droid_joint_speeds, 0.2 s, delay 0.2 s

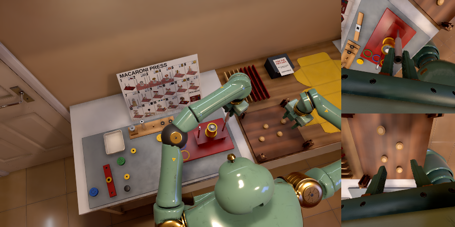R joints 130 86 -108 122 -124 121 -109, 385 -407 182, 0 0 -100, -97 -23 0, 50. L joints 128 -12 -92 61 157 -119 48, 462 -120 301, 0 0 -100, -92 -40 0, 17. Torso joints 254. Base. Camera 75 193 1240, 43 -6 -90, -26 -96 -5

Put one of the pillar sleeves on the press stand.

[0.00, 0.00, 0.00, 0.00, 0.00, 0.00, 0.00, 0.54, -0.05, 0.01, -0.01, 0.06, -0.08, 0.06, 0.00, 0.93, 0.000, 0.000, 0.000, 0.00]
